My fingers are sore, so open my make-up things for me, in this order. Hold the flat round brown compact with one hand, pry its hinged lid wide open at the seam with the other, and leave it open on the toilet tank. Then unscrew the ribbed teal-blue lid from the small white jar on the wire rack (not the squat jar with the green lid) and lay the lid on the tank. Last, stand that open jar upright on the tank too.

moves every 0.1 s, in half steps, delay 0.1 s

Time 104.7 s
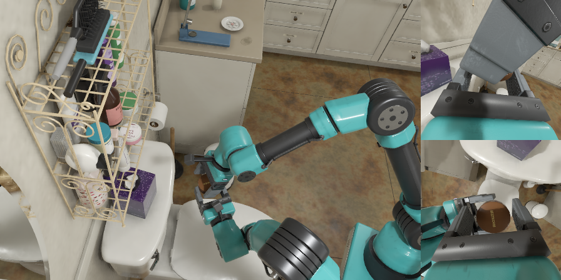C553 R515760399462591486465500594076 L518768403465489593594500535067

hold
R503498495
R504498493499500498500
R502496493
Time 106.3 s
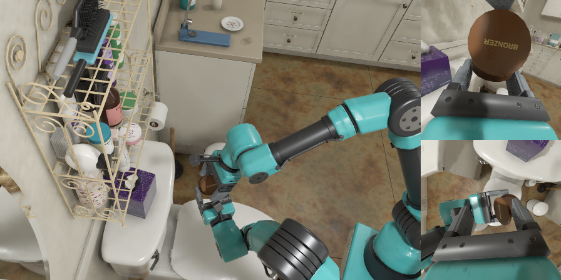C553 R519745388462592486465500594076 L518768403465489593594500535067

R507490481
R501490498
R496488514
R492500521
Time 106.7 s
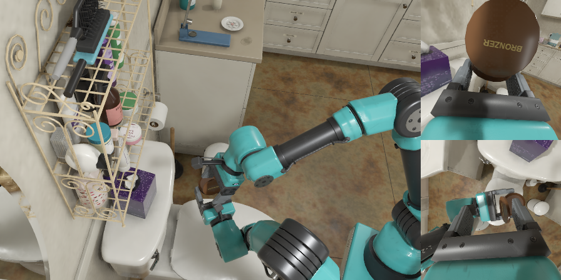C553 R519742387462592486465500594076 L518768403465489593594500535067

R493514519
R497526509
R500528500
R499520498
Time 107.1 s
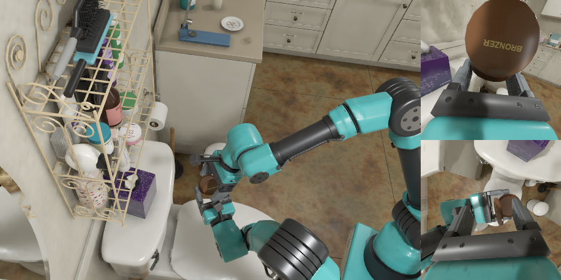C553 R519746389462592486465500594076 L518768403465489593594500535067

hold
hold
R502498499500500500460
R502498499500500500460
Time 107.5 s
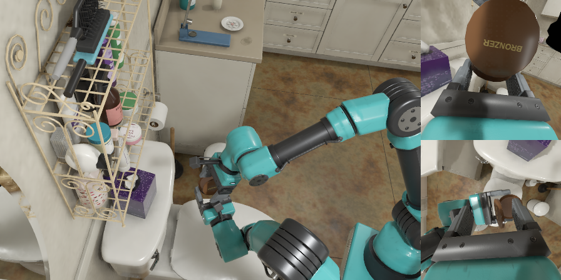C553 R519748389462592486465500594071 L518768403465489593594500535067

R500500500500500500460
R498500501500500500462
R500500500
hold
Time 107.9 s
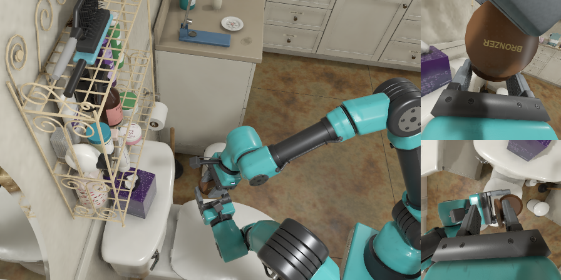C553 R519748389462592486465500594035 L518768403465489593594500535067

R500500500
hold
R500502500502500501500
R504504499514500506500
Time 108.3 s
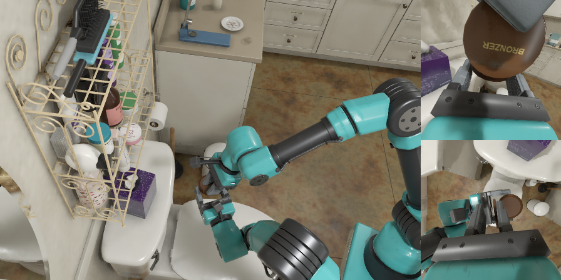C553 R519748389462592487465499594024 L518768403465489593594500535067

R507508496526500511500
R510510491531500513500
R510510491531500513500
R510508491533498513500
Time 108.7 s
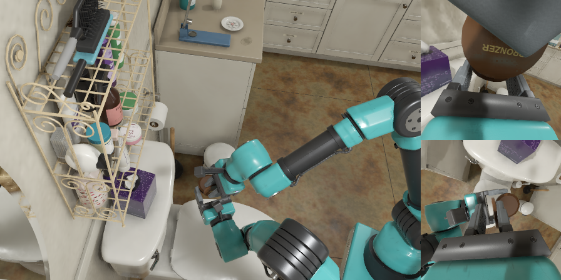C553 R520750388456590504466479592024 L518768403465489593594500535067

R508508491531498512500
R506506494517500509500
hold
hold
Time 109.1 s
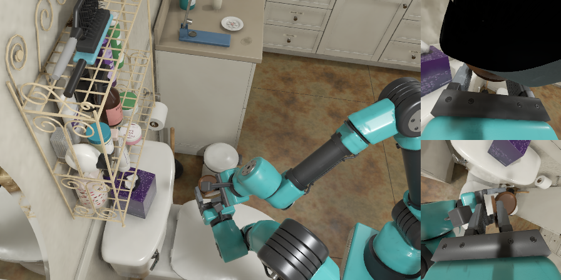C553 R522751386449584519468461586024 L518768403465489593594500535067

R498498501500500500476
hold
hold
hold
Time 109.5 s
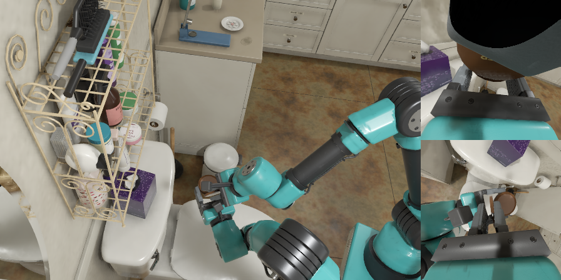C553 R522751386449584519468461586011 L518768403465489593594500535067

hold
hold
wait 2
L500500500500500500515
hold
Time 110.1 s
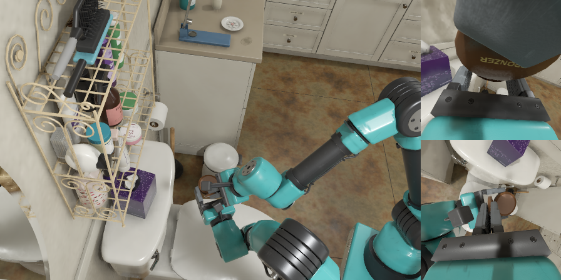C553 R522751386449584519468461586005 L518768403465489593593500535072

hold
R500500500
L503508495
L505522484
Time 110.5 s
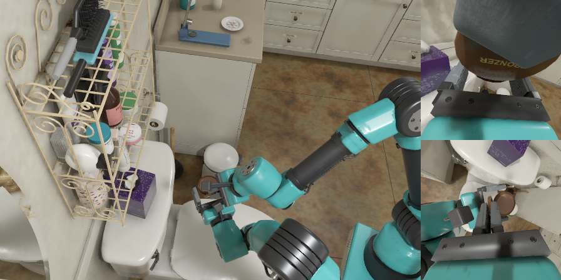C553 R522751386449584519468461586005 L518768403465489593594500535082

R495500516 L507528469
R482500545 L505522455
R472506565500498500500 L504514446
R463512570 L502508439
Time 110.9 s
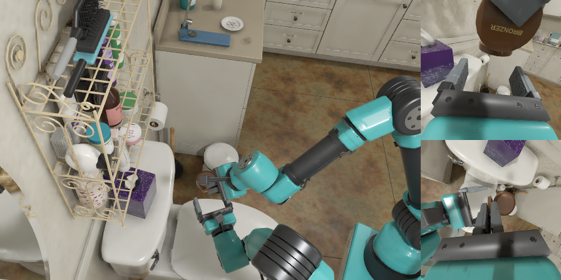C553 R519751393449584519468461586005 L519773395465489593594500535082

R456526568502494499500 L500504439
R447542566502490499500 L499506435
R442550564501490502500 L480488450498492507491
R440554562501490502500 L444454473493474517500
